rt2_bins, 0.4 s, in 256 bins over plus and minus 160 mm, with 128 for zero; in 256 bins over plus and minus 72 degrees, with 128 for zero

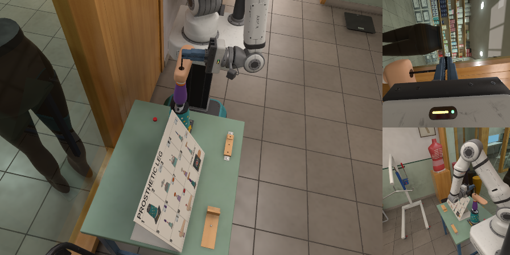R 398 -6 471, 20 -98 5, -2 4 100, 4. Base. Camera 1109 108 1105, -56 -5 -82, -19 98 6

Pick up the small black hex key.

0 128 126 130 128 128 119 255 128 128 128
